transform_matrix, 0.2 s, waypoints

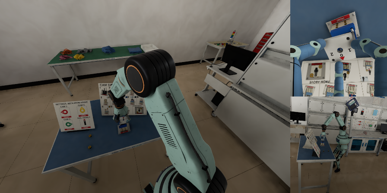R 477 65 136, 1 -1 -100, 92 38 0, 53, tips 0 -35 146, 29 18 146, -29 18 146. Base. Camera 41 164 748, 61 -41 -68, -56 -83 0
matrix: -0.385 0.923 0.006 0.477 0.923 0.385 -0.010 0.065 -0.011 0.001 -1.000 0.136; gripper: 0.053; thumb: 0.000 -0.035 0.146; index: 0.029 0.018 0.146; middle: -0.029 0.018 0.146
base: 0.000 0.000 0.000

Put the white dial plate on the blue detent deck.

matrix: -0.456 0.890 0.004 0.481 0.890 0.456 0.003 0.078 0.001 0.004 -1.000 0.134; gripper: 0.038; thumb: 0.000 -0.025 0.144; index: 0.017 0.010 0.142; middle: -0.018 0.011 0.142
